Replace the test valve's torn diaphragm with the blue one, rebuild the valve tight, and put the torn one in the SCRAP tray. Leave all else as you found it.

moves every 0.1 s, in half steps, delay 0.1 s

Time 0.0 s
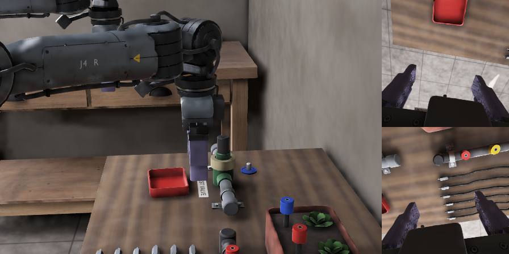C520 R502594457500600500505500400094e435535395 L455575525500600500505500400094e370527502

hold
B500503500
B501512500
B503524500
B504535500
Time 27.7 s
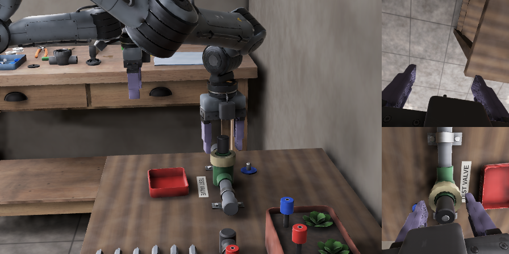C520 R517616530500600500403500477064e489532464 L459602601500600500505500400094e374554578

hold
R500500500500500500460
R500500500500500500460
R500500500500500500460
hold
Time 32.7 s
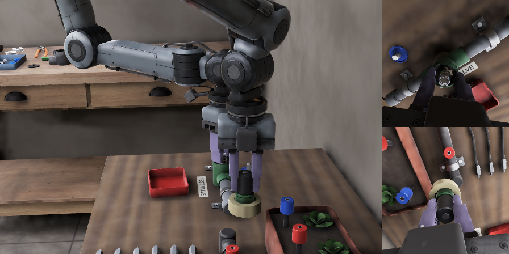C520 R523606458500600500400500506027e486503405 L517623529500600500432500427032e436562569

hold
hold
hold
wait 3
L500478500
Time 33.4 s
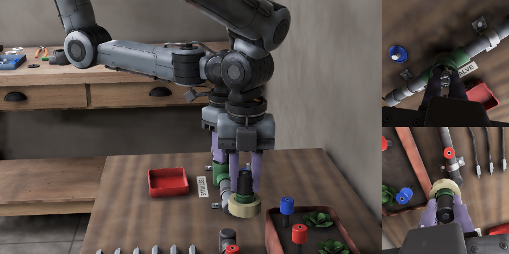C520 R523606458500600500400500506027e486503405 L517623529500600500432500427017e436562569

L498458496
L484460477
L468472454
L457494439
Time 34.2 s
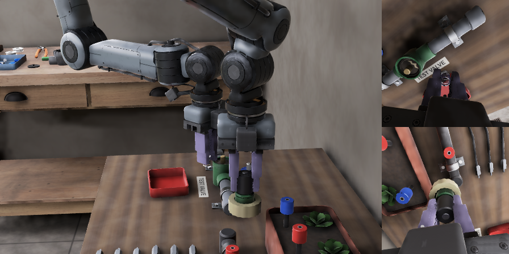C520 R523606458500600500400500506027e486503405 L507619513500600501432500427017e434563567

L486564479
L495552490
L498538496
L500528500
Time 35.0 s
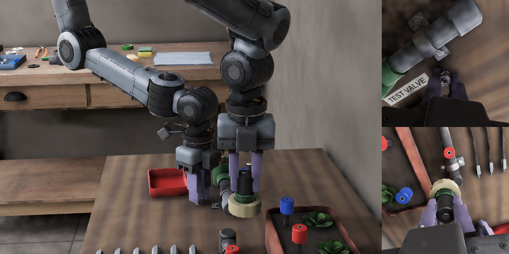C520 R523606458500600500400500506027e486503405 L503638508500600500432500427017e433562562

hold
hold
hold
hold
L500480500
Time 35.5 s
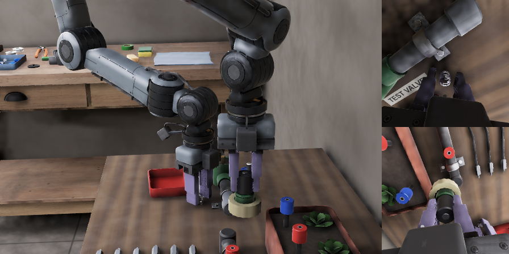C520 R523606458500600500400500506027e486503405 L503638508500600500432500427032e433562562

L500460500
L502452502
L505448508
L516440523
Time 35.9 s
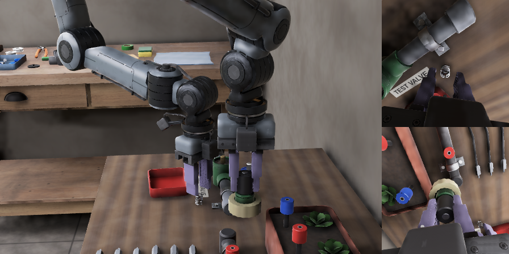C520 R523606458500600500400500506027e486503405 L503631508500600500432500427032e433562564

L527436540
L539452557
L545472565
L543492565
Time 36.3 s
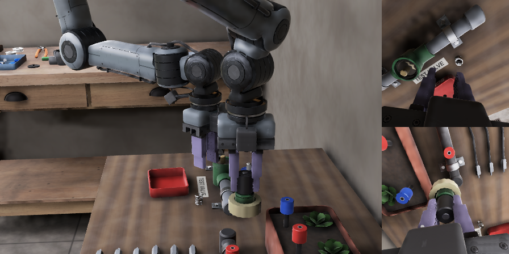C520 R523606458500600500400500506027e486503405 L508618516500600500432500427032e434563567

L537504557
L525514538
L514520521
L505522508
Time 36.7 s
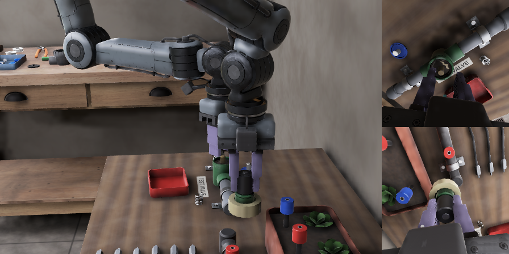C520 R523606459500600500400500506027e486503405 L516618528500600500432500427032e436563569

L502522502
L500514500
hold
hold
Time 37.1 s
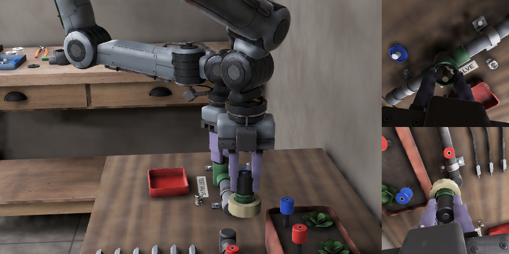C520 R523606458500600500400500506027e486503405 L517623529500600500432500427032e436563569

L500500500500500500475
hold
hold
hold
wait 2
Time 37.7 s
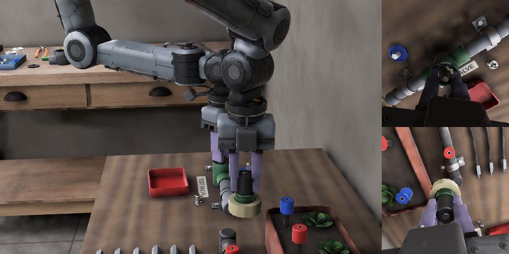C520 R523606458500600500400500506027e486503405 L517623529500600500432500427015e436563569

hold
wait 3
L500486500
L496474498
L468470499
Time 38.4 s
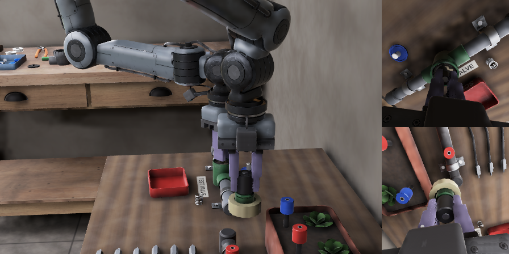C520 R523606458500600500400500506027e486503405 L517621529500600500432500427011e436563569

L436476499
L414498501
L408522499
L410538499
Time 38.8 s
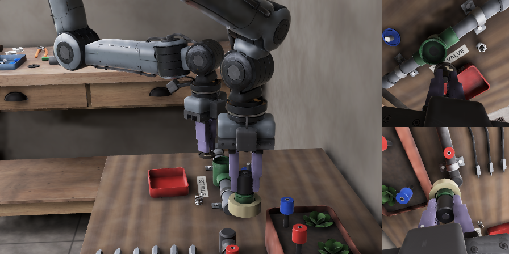C520 R523606458500600500400500506027e486503405 L505617529500600500432500427011e426565574

L418546499
L436540499
L456528498
L478514500
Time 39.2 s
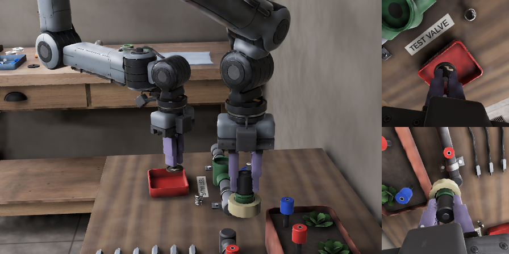C520 R523606458500600500400500506027e486503405 L487626529500600500432500427011e414565581

hold
L500500500
hold
hold
hold
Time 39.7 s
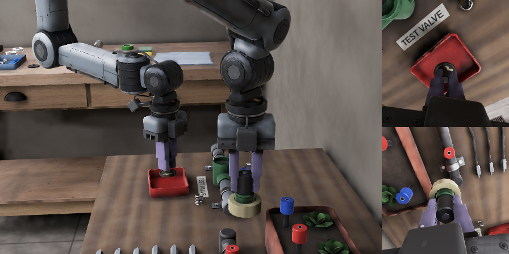C520 R523606458500600500400500506027e486503405 L484628529500600500432500427011e412565582

L500522500
L500542500
L498538500
L500524500500500500516
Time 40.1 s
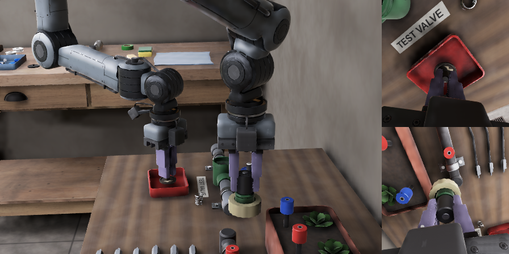C520 R523606458500600500400500506027e486503405 L484634529500600500432500427011e412565582

L500512500
hold
hold
hold
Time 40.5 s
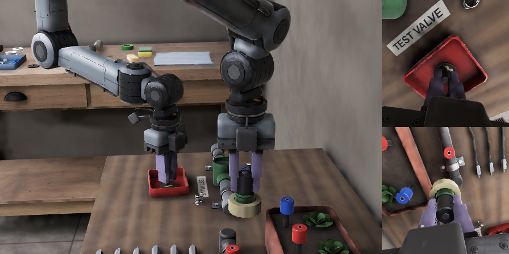C520 R523606458500600500400500506027e486503405 L484636529500600500432500427020e412565581

hold
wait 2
L500490500
L504476502500500500505
L523462508
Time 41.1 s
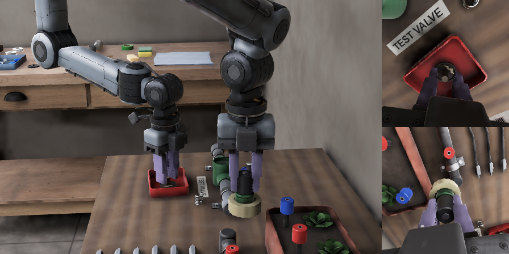C520 R523606458500600500400500506027e486503405 L484635529500600500432500427027e412565581

L545452516
L564450525
L573456530
L579464532
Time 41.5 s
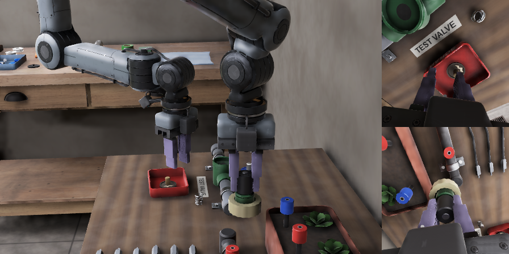C520 R523606458500600500400500506027e486503405 L493625533500600500432500427032e416565580

L583474532
L585486533
L587496535500500498500
L587506535
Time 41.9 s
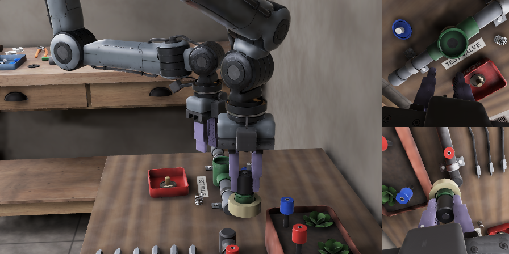C520 R523606458500600500400500506027e486503405 L511620540499600500432500427032e427565574

L583516534
L572530528
L558542523
L537540515
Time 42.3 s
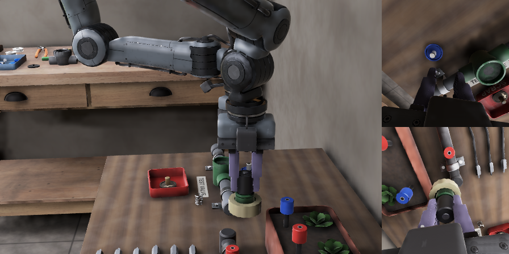C520 R523606458500600500400500506027e486503405 L529623547500600500432500427032e442561571

L521528508
L508514503
hold
hold
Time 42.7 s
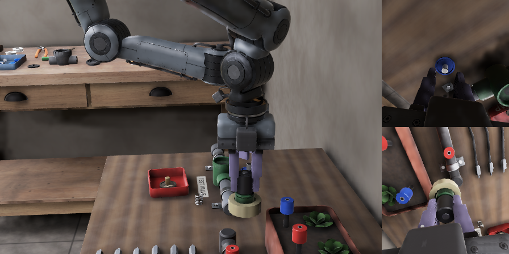C520 R523606458500600500400500506027e486503405 L535630549500600500432500427032e448559571

L500516500
L498530500
L498532500
L500528500
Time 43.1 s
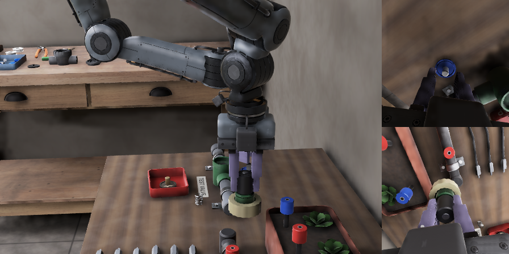C520 R523606458500600500400500506027e486503405 L534633549500600500432500427032e448559571

L500516500e503496490
Le499498492
hold
L500500502500500500475
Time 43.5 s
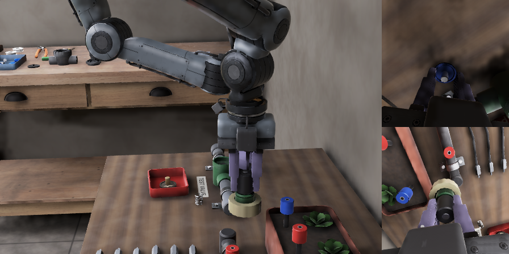C520 R523606458500600500400500506027e486503405 L534637549500600500432500427032e449558569

hold
hold
hold
hold
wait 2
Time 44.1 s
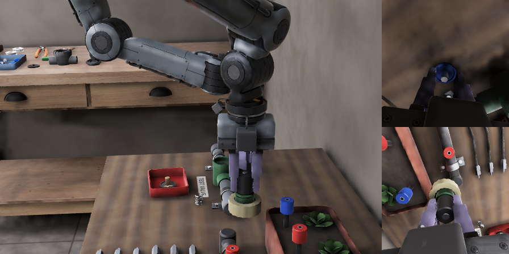C520 R523606458500600500400500506027e486503405 L534637549500600500432500427032e449558569

hold
hold
hold
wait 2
L500472500
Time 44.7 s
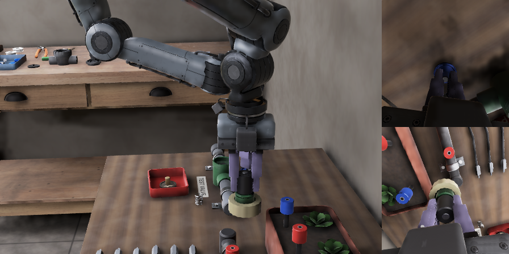C520 R523606458500600500400500506027e486503405 L534637549500600500432500427011e449558569

L498442496
L480426478
L460424453
L443444434
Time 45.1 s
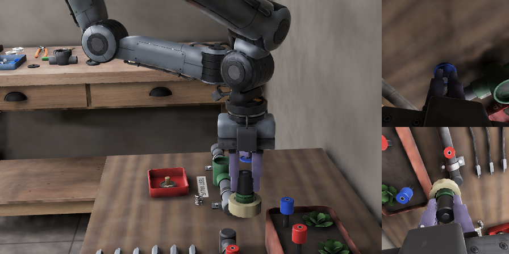C520 R523606459500600500400500506027e486503405 L533626547501600500432500427011e445560570

L436468427
L443490434
L458504451
L478506474
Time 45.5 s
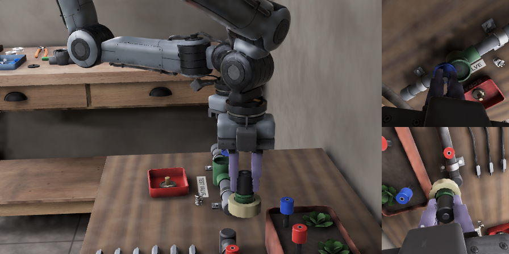C520 R523606458500600500400500507027e486503405 L520618533501600500432500427011e437562570

hold
hold
hold
hold
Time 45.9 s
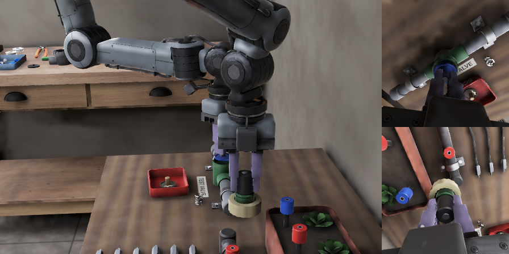C520 R523606458500600500400500506027e486503405 L517618529500600500432500427011e436562569

L500504500
L500510500
L500518500
L500524500
L500518500
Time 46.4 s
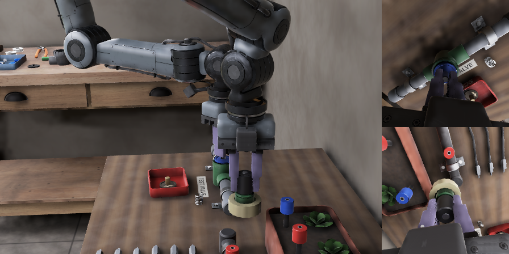C520 R523606458500600500400500506027e486503405 L517621529500600500432500427011e436562569

hold
hold
L500502500500500500521
hold
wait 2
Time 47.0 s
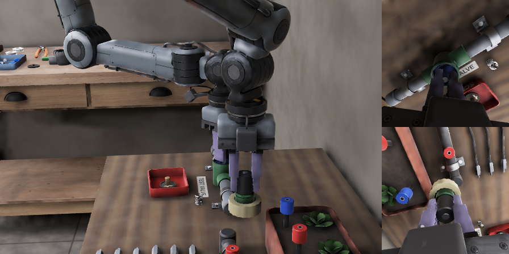C520 R523606458500600500400500506027e486503405 L517623529500600500432500427011e436562569

hold
hold
hold
hold
L500486500
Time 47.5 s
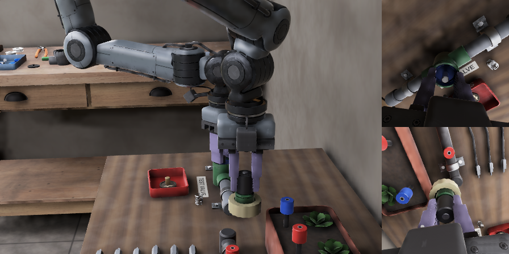C520 R523606458500600500400500506027e486503405 L517623529500600500432500427032e436562569

L496474496
L482472475
L466476449
L454494429
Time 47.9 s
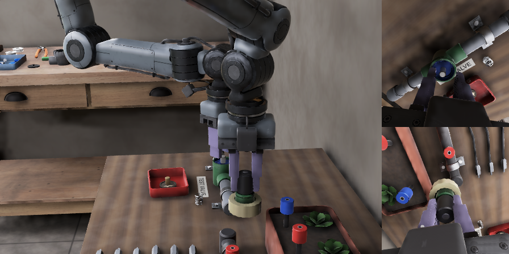C520 R523606459500600500400500506027e486503405 L515619527500600500432500427032e435563569

L450516426
L455542435
L466560451
L480556470
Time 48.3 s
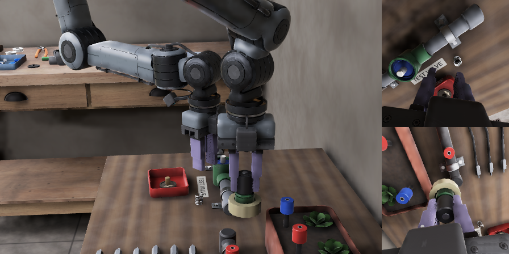C520 R523606458500600500400500506027e486503405 L505622512500600500432500427032e433563566

L491542485
L498522496
hold
hold
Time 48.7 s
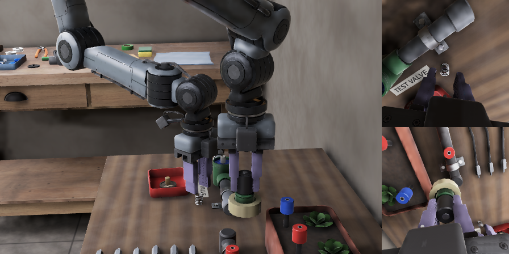C520 R523606458500600500400500506027e486503405 L502631508500600500432500427032e432562563

hold
hold
L500524500
L500546500500500500482
L500534498
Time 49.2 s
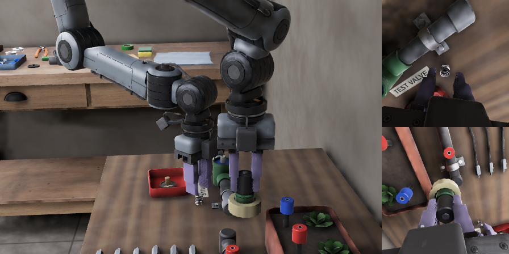C520 R523606458500600500400500506027e486503405 L502633508500600500432500427032e432562563

hold
hold
hold
hold
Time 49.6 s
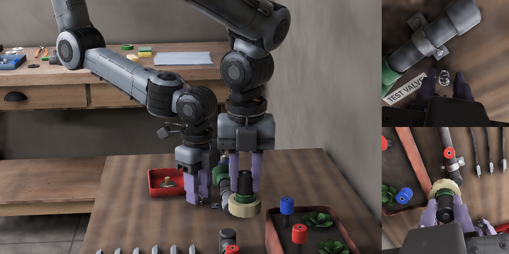C520 R523606458500600500400500506027e486503405 L502638508500600500432500427024e433562562

hold
hold
L500472500
L502444502
L505440508
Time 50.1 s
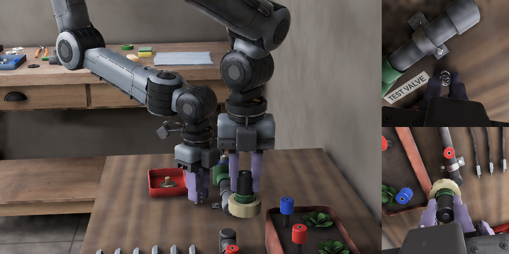C520 R523606458500600500400500506027e486503405 L502635508500600500432500427017e433562562

L511444515
L523436532
L536432551
L548456568
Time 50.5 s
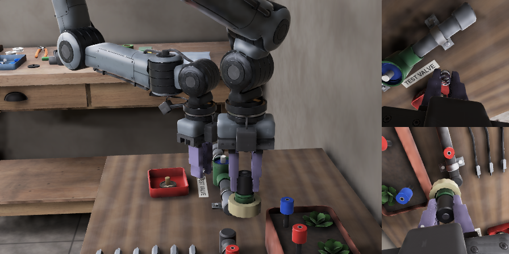C520 R523606458500600500400500506027e486503405 L505621512500600500432500427017e433563566

L550486572
L543502563
L530508546
L516506523
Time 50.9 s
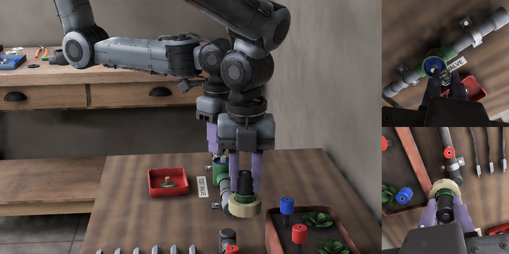C520 R523606458500600500400500506027e486503405 L515616526500600500432499427017e435562569

hold
hold
hold
L500504500
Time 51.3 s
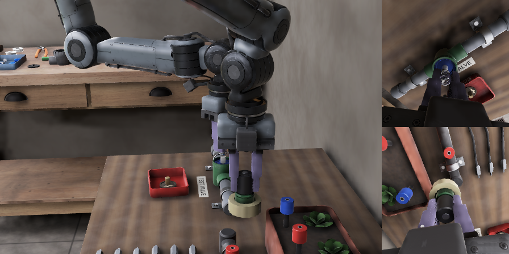C520 R523606458500600500400500506027e486503405 L517617529500600500432500427017e436562569

L500508500
L500516500
L500522500
L500522500
